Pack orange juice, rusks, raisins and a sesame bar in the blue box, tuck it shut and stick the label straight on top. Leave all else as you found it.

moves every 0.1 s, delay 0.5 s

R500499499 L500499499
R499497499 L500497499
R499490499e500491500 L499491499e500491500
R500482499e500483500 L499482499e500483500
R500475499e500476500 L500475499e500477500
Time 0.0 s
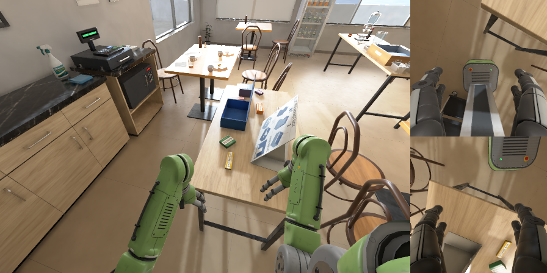C544 R576653332500600500401500487126t518426647i518574647m482574647r482426647e551618265 L479658319500600500599500513126t518574647i518426647m482426647r482574647e453618250 E493544

R500473499e500475500 L500474498e500475500
R499474499e500476500 L499475498e500476500
R499477499e500478500 L499477499e500478500
R499479499e500479500 L500479500e500479501
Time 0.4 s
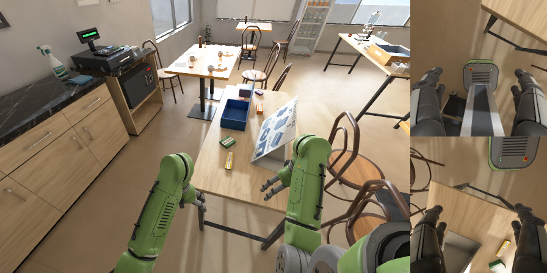C544 R576652332500600500401500487126t518426647i518574647m482574647r482426647e552617265 L479657319500600500599500513126t518574647i518426647m482426647r482574647e453618250 E493544

R500485499e499484499 L500485499e499483499
R500492499e499492499 L499493499e499491499
hold
hold
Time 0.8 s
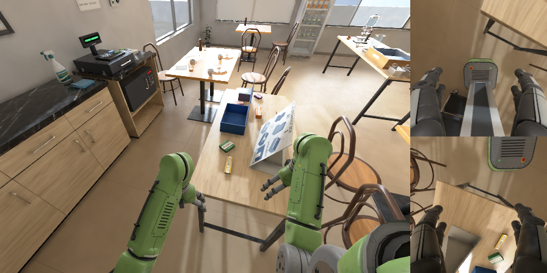C544 R576651333500600500401500487126t518426647i518574647m482574647r482426647e552616265 L479656319500600500599500513126t518574647i518426647m482426647r482574647e453617250 E493544

hold
L500499499
hold
B501502498
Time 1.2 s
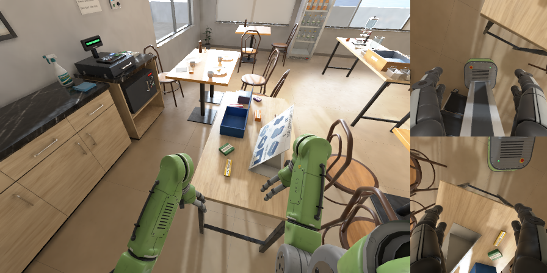C544 R576652332500600500401500487126t518426647i518574647m482574647r482426647e551617265 L479657319500600500599500513126t518574647i518426647m482426647r482574647e453617250 E493544

B503506495
B505511492
B507515488
B509519485
B511523481
B513528478
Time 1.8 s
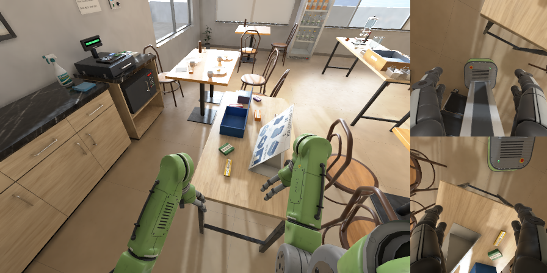C544 R575652333500600500401500487126t518426647i518574647m482574647r482426647e551616265 L479657319500600500599500513126t518574647i518426647m482426647r482574647e452617250 E493544

B515532474
B516535472
B518539469
B520543466
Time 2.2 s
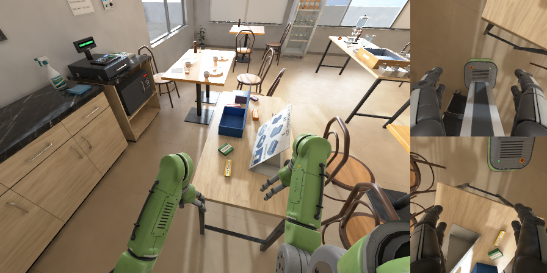C544 R575652333500600500401500487126t518426647i518574647m482574647r482426647e552616265 L479657319500600500599500513126t518574647i518426647m482426647r482574647e454617250 E493544

B523546462
B524549460
R499500500 B526552458
B527555456
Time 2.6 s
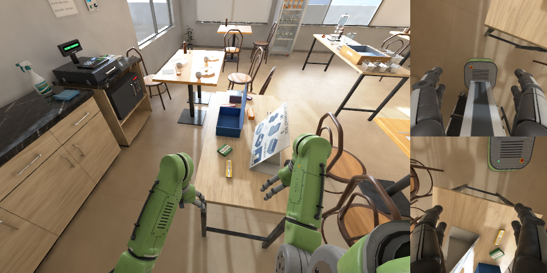C544 R575652333500600500401500487126t518426647i518574647m482574647r482426647e551616265 L479657319500600500599500513126t518574647i518426647m482426647r482574647e453617250 E493544

B528557453
B530560451
B531562449
B532563449
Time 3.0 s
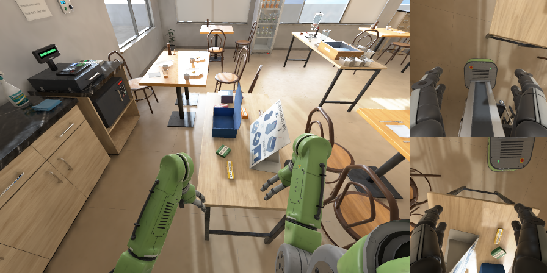C544 R575652333500600500401500487126t518426647i518574647m482574647r482426647e551616265 L479657319500600500599500513126t518574647i518426647m482426647r482574647e453617250 E493544

B532565447
B533566446
B534568445
B535568445
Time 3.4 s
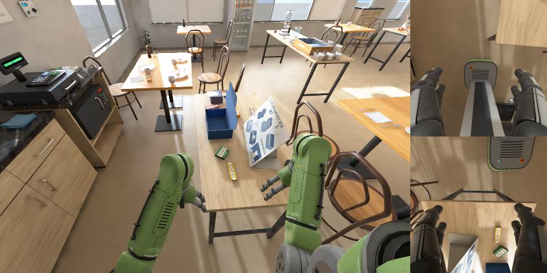C544 R576652333500600500401500487126t518426647i518574647m482574647r482426647e551617265 L479657319500600500599500513126t518574647i518426647m482426647r482574647e453617251 E493544

B535569443
B535568443
B535569444
B535569444
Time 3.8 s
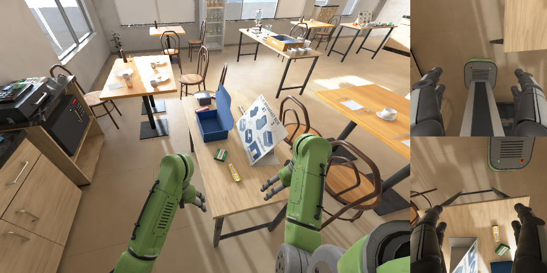C544 R576652333500600500401500487126t518426647i518574647m482574647r482426647e552617265 L479657319500600500599500513126t518574647i518426647m482426647r482574647e453617251 E493544

B535568444
B534567445
B533566446
B532565448
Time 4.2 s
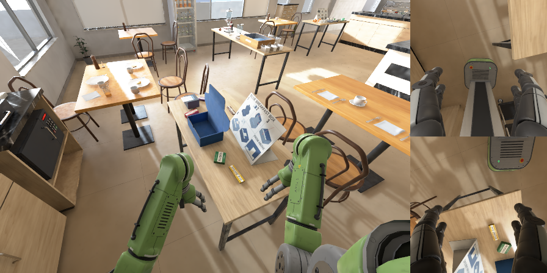C544 R576652333500600500401500487126t518426647i518574647m482574647r482426647e555617265 L479657319500600500599500513126t518574647i518426647m482426647r482574647e457617248 E493544

B532563449
B531562450
B529559452
B528557453
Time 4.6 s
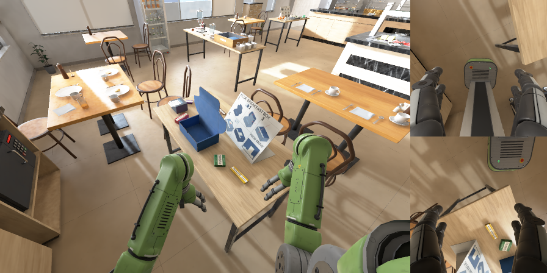C544 R576652333500600500401500487126t518426647i518574647m482574647r482426647e552617265 L479657319500600500599500513126t518574647i518426647m482426647r482574647e454617250 E493544

B527554456
B525551458
B523548461
B522545463
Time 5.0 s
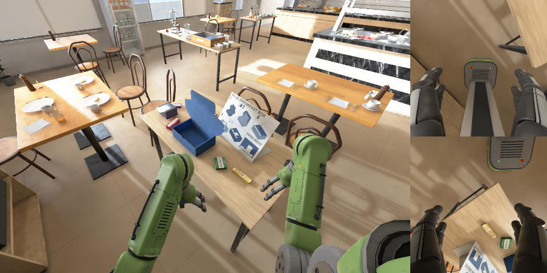C544 R576652333500600500401500487126t518426647i518574647m482574647r482426647e552617265 L479657319500600500599500513126t518574647i518426647m482426647r482574647e454617250 E493544

B521542466
B518538469
B516535472
B514531475
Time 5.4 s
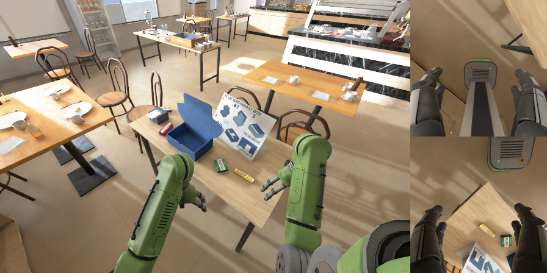C544 R576652332500600500401500487126t518426647i518574647m482574647r482426647e552617265 L479657319500600500599500513126t518574647i518426647m482426647r482574647e454617250 E493544

B513526479
B511522482
B509518485
B506514489
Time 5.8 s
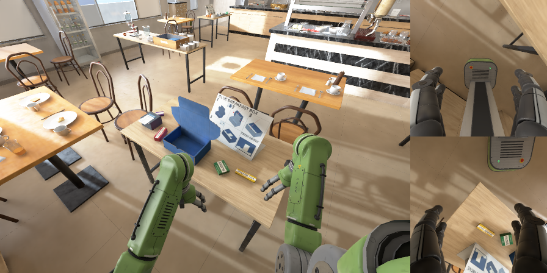C544 R576652332500600500401500487126t518426647i518574647m482574647r482426647e552616264 L479657319500600500599500513126t518574647i518426647m482426647r482574647e454617250 E493544

B504510493
B502505496
hold
hold
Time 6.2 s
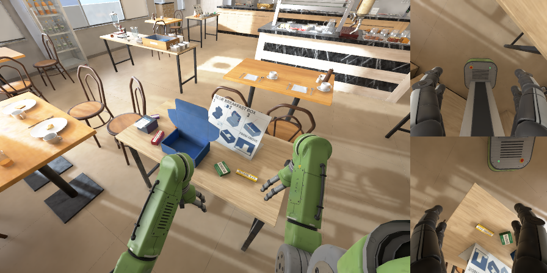C544 R576651332500600500401500487126t518426647i518574647m482574647r482426647e553616264 L479657319500600500599500513126t518574647i518426647m482426647r482574647e455617249 E493544

hold
hold
hold
hold
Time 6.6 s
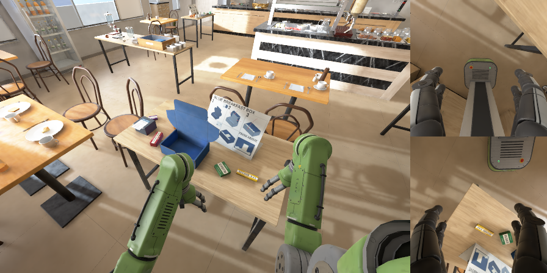C544 R576651332500600500401500487126t518426647i518574647m482574647r482426647e552616264 L480657319500600500599500513126t518574647i518426647m482426647r482574647e454617250 E493544

hold
hold
hold
hold
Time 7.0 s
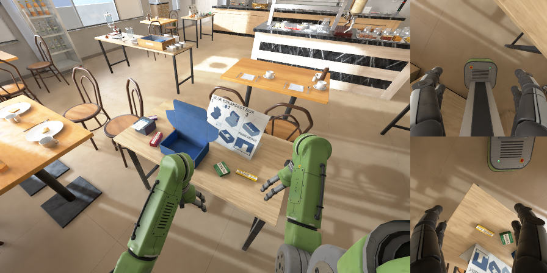C544 R576652332500600500401500487126t518426647i518574647m482574647r482426647e551616265 L479657319500600500599500513126t518574647i518426647m482426647r482574647e453617250 E493544

B502503498
B505508493
B510514488
B514519483
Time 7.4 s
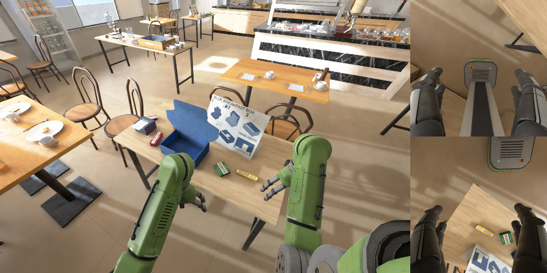C544 R576652332500600500401500487126t518426647i518574647m482574647r482426647e552616265 L479657319500600500599500513126t518574647i518426647m482426647r482574647e453617250 E493544

B518525479
B521530474
B525535470
B529539466
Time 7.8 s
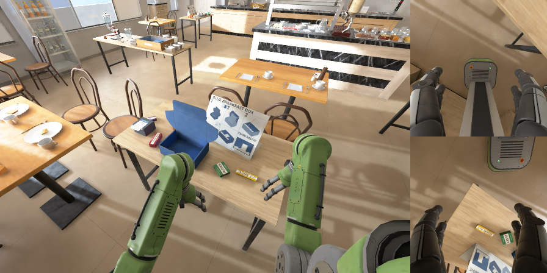C544 R575652333500600500401500487126t518426647i518574647m482574647r482426647e550617265 L478657319499600500599501513126t518574647i518426647m482426647r482574647e452617251 E493544

B532543462
B535547458
B537551456
B539554453
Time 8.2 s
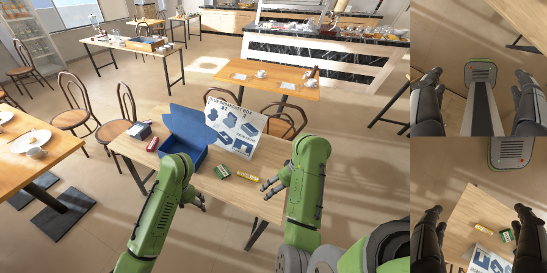C544 R575652333500600500401500487126t518426647i518574647m482574647r482426647e553616265 L479657319500600500599500513126t518574647i518426647m482426647r482574647e454617249 E493544

B541556451
B543557449
B544558448
B545560447
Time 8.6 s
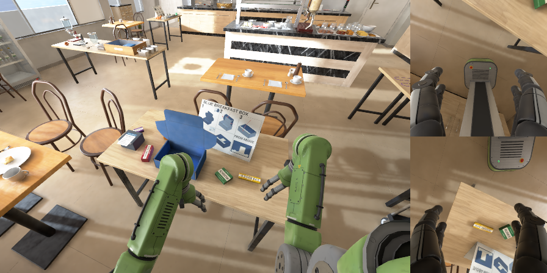C544 R575652333500600500401500487126t518426647i518574647m482574647r482426647e551617265 L479657319500600500599500513126t518574647i518426647m482426647r482574647e453617251 E493544

B545560447
B545560447
B544559448
B543558449
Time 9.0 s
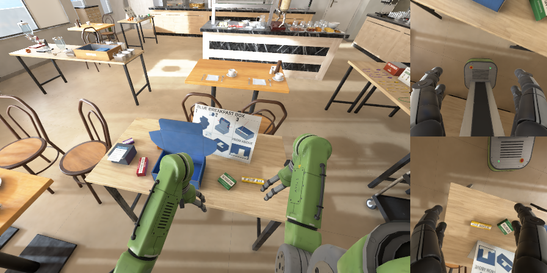C544 R576651333500600500401500487126t518426647i518574647m482574647r482426647e552617265 L479657319500600500599500513126t518574647i518426647m482426647r482574647e453617251 E493544

B542555451
B540553453
B537551456
B534547459
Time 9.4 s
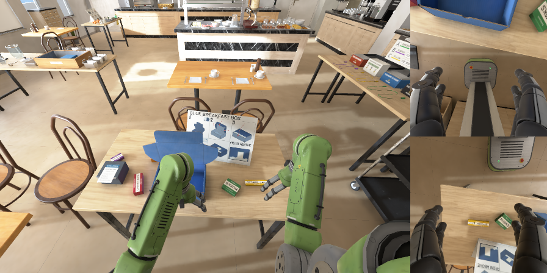C544 R576652333500600500401500487126t518426647i518574647m482574647r482426647e552617265 L479657319500600500599500513126t518574647i518426647m482426647r482574647e454617250 E493544

B532544462
B529539465
B526535469
B522530474
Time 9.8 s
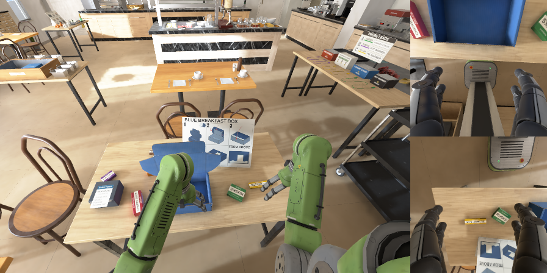C544 R576652332500600500401500487126t518426647i518574647m482574647r482426647e554616264 L479657319500600500599500513126t518574647i518426647m482426647r482574647e456617248 E493544

B518525478
B514520483
B510515488
B505508493
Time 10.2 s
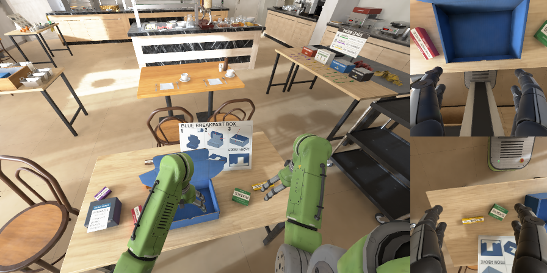C544 R576651332500600500401500487126t518426647i518574647m482574647r482426647e553616264 L480657319500600500599500513126t518574647i518426647m482426647r482574647e454617250 E493544

hold
hold
hold
hold
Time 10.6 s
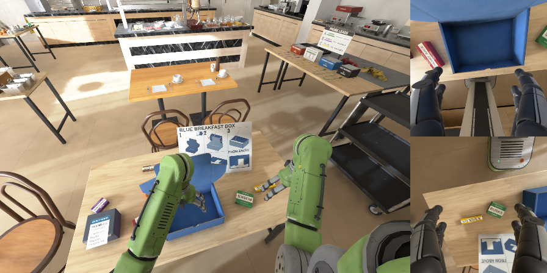C544 R576652332500600500401500487126t518426647i518574647m482574647r482426647e552616264 L480657318500600500599500513126t518574647i518426647m482426647r482574647e454617249 E493544

hold
hold
hold
hold
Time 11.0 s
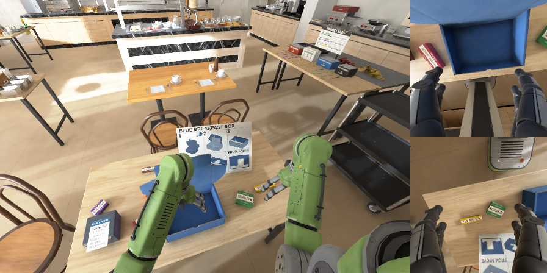C544 R576652332500600500401500487126t518426647i518574647m482574647r482426647e551616265 L479657319500600500599500513126t518574647i518426647m482426647r482574647e453617250 E493544

hold
hold
hold
E506511
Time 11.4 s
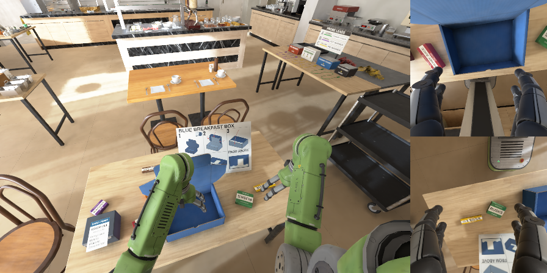C544 R576652332500600500401500487126t518426647i518574647m482574647r482426647e552616264 L479657319500600500599500513126t518574647i518426647m482426647r482574647e453617250 E493544

E517531
E527551
E529555
E521539
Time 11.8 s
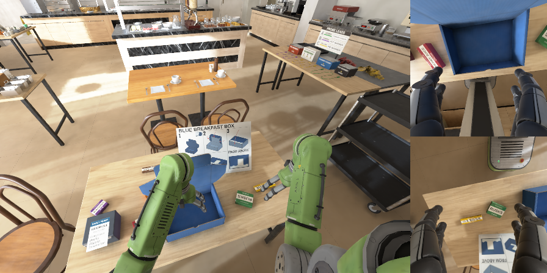C544 R576652332500600500401500487126t518426647i518574647m482574647r482426647e551617265 L479657319500600500599500513126t518574647i518426647m482426647r482574647e453617250 E493544

hold
hold
hold
hold
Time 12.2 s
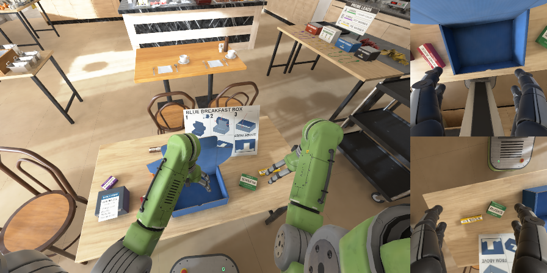C551 R582649328500600500400500494126t518426647i518574647m482574647r482426647e554614262 L485655321500600500600500506126t518574647i518426647m482426647r482574647e455615255 E497551

hold
hold
R492510504499492503500t500503500i500497500m500497500r500503500e500499500 L482502494500490502500t500497500i500503500m500503500r500496500e495506493
R484522510497484507500t500509500i500491500m500491500r500509500 L464506490500479505500t500491500i500509500m500509500r500491500
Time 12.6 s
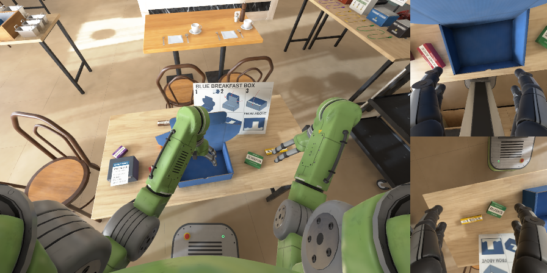C557 R588648325500600500400500500126t518426647i518574647m482574647r482426647e555613261 L490653323500600500600500500126t518574647i518426647m482426647r482574647e456613259 E500557

R478531515496478508500t500512500i500488500m500488500r500512500 L452508487500472506500t500488500i500512500m500512500r500488500
R476536518496474508500t500510500i500489500m500489500r500511500 L448508486500468507500t500489500i500511500m500511500r500489500
R477540519498472504500t500508500i500489500m500489500r500511500 L446509486500466508500t500492500i500511500m500511500r500489500
R479542519501471499500t500506500i500496500m500496500r500504500 L445509487500466509500t500494500i500511500m500511500r500489500
R481543517504470495500t500505500i500496500m500496500r500504500 L445508492500466510500t500495500i500511500m500511500r500489500
R483542517506470493500t500505500i500496500m500496500r500504500 L446506499500466510500t500495500i500511500m500511500r500489500
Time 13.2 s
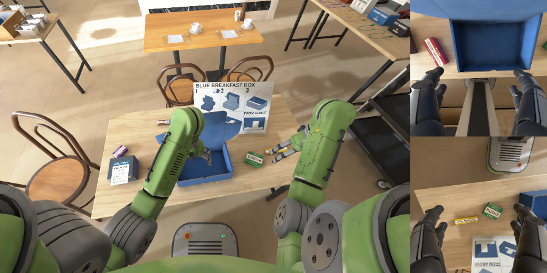C557 R583654328494600496401493485119t518432647i518567647m482567647r482433647e556613264 L481654321496600500598504520120t518568647i518432647m482432647r482567647e452615253 E500557

R483542518507470495500t500499500i500493500m500493500r500508500 L447504509500466511500t500493500i500510500m500510500r500490500
R482540519507471498500i500499500m500499500r500501500 L449501519500467512500t500492500i500504500m500504500r500496500
R484534518506475501500t500500499i500500499m500500499r500500499 L453498530499470513500t500491500i500504500m500504500r500496500
R487526514505480502500t500508500i500490500m500490500r500510500 L458495538499472513500t500498500i500501500m500501500r500499500
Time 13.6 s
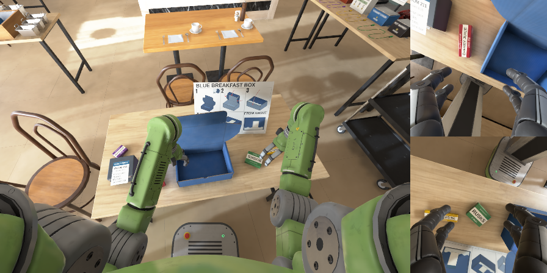C557 R574671336493599490416489447097t518443647i518557647m482557647r482443647e555621269 L458658316486599496576513563095t518557647i518446647m482446647r482554647e449617246 E500557

R493515508503489501500t500502500i500500499m500500499r500500499 L464493544499475512500t500499500i500510499m500510499r500490499
R497505502t500501500i500502500m500502500r500498500 L468491547499478512500t500501500i500502500m500502500r500499500e493483562
Re500504499 L470492548500479511500t500496500e491476562
L470495549501479511500t500498500i500501500m500501500r500499500e489476562
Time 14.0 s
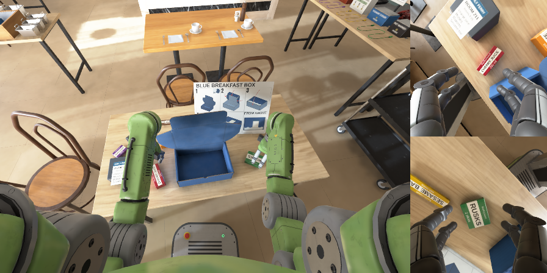C557 R567688344502600497445498416093t518443647i518552647m482552647r482448647e553628271 L436659321476596486535522591077t518548647i518455647m482455647r482544647e450616258 E500557

L467501547503477509500t500496500i500498500m500498500r500502500
R500499499 L465507544505475508500r500501500
L463518536509474505500
L462529526512474502500
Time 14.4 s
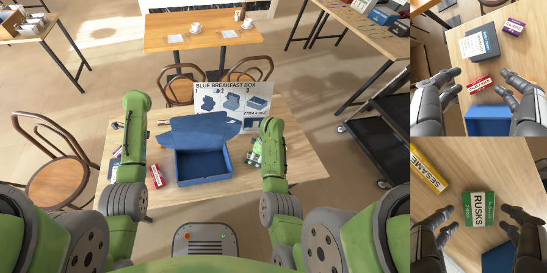C557 R565694347500600499457500410088t518447647i518551647m482552647r482449647e552630271 L421657339468590472498529596070t518546647i518461647m482461647r482539647e446608283 E500557

Re500499502 L463538512515475499500e473517509
L466543501517476498500
L469547495518477497500
L471547494518479496500
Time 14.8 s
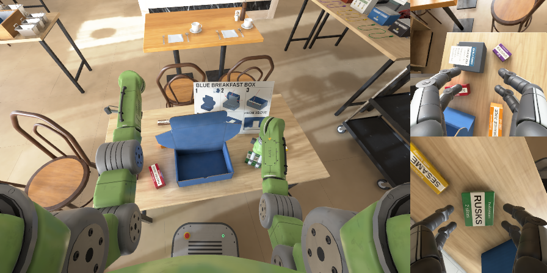C557 R564693347500600500457500410089t518447647i518553647m482553647r482447647e552630270 L409658356468587463466526590068t518543647i518459647m482459647r482541647e441603302 E500557

L475543494517482497500
L479535495514485497500
L488521496509491498500
hold
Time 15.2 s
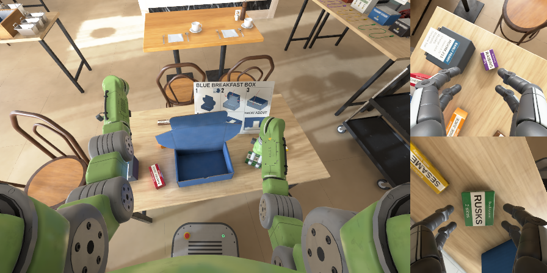C557 R565693346500600500457500410089t518447647i518553647m482553647r482447647e552630270 L393676362483594470431510572068t518542647i518458647m482458647r482542647e428612307 E500557

hold
hold
hold
hold
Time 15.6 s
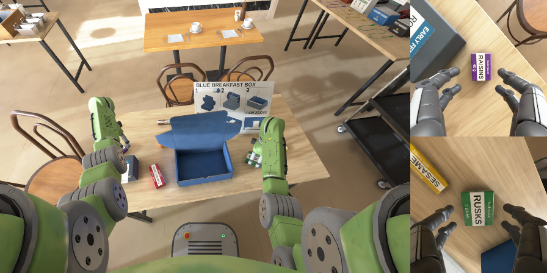C557 R565693347500600500457500410089t518447647i518553647m482553647r482447647e553630270 L383692361493599486416501554068t518542647i518458647m482458647r482542647e422619301 E500557

R501499499
L501498498
L501498498
hold
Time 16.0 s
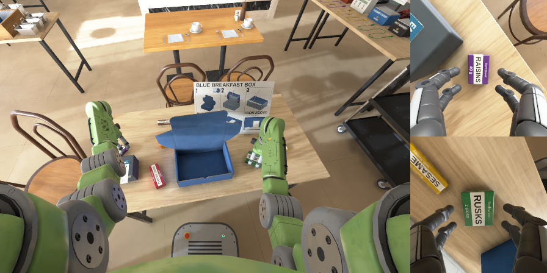C557 R565693347500600500457500410089t518447647i518553647m482553647r482447647e552630270 L383693361493599488416500554068t518542647i518458647m482458647r482542647e422620300 E500557

hold
R500508499500499500500
R500516499
R500518499500499500500
R500516499t500503500i500497500m500497500r500503500
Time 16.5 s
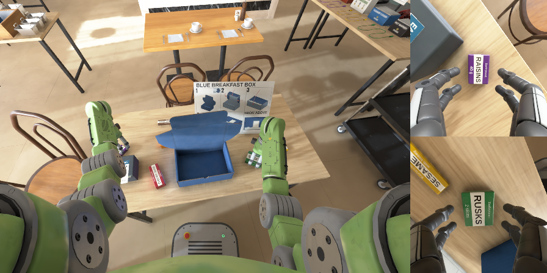C557 R565693347500600500457500410089t518447647i518553647m482553647r482447647e553630270 L383693361493599488416500554068t518542647i518458647m482458647r482542647e422620300 E500557

R500513499501499500500t500509500i500492500m500492500r500508500
R500511499t500512500i500488500m500488500r500512500
Ri500488500m500488500r500512500
R500502499t500505500i500488500m500488500r500512500
